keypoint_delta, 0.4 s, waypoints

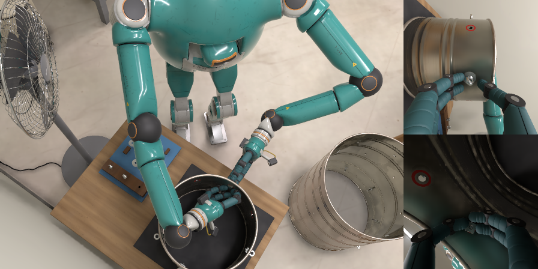R 138 1124 252, 67 43 60, -66 71 24, 5, tips 0 -12 130, 12 5 129, -12 15 130. L 141 1114 283, -56 0 -83, -2 -100 1, 23, tips 0 20 146, 12 -20 147, -12 -20 146. Base. Camera 1253, 4 93 36, 100 -4 0

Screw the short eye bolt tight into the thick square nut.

R501499500497503502503495500t500503498i500500500m500491496 L503496500523518484475484517t500500500i500500500m500500500 B500500500
